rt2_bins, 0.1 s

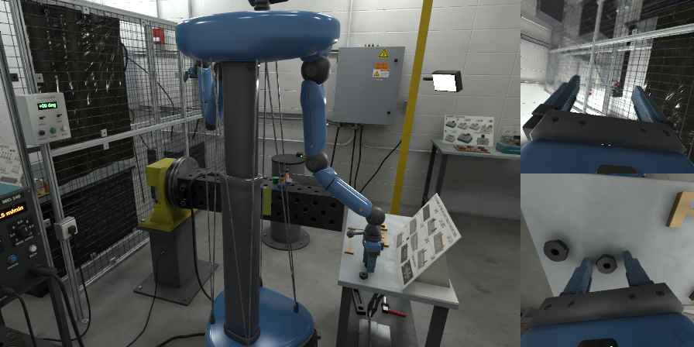R 99 -500 17, 0 0 -100, 88 47 0, 57. L 346 677 731, 46 78 -42, -86 50 0, 94. Base. Camera -1107 -709 791, 81 50 -31, 53 -85 1

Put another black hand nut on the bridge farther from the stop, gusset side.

0 128 128 128 128 128 128 209 128 128 128 128 128 128 0 128 128 128
